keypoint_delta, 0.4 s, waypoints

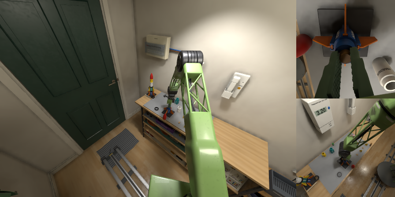R 252 823 852, 0 100 0, 46 0 89, 16. Base. Camera 931, 0 63 78, 100 0 0

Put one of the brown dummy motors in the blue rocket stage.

R500500500493500486507499513 B500500500
